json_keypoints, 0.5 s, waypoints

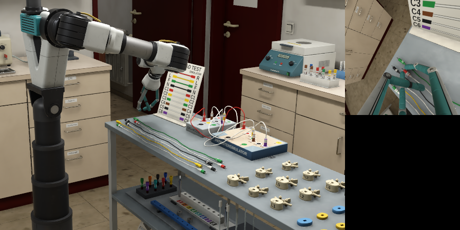R 561 170 75, 2 52 -86, -5 -86 -52, 40, tips 0 53 154, 12 7 199, -11 6 200. Base. Camera -838 -1829 763, 60 75 -28, 79 -62 2
{"arm": {"points": [557.9, 108.2, 177.9, 562.2, 195.9, 90.8, 559.5, 144.2, 59.5], "thumb": [0.0, 53.1, 154.1], "index": [11.9, 6.9, 199.0], "middle": [-11.4, 6.2, 199.6]}, "base": [0.0, 0.0, 0.000]}

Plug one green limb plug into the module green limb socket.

{"arm": {"points": [557.0, 139.0, 113.1, 563.2, 228.3, 27.6, 560.0, 177.2, -4.6], "middle": [-11.5, 6.0, 199.6]}}
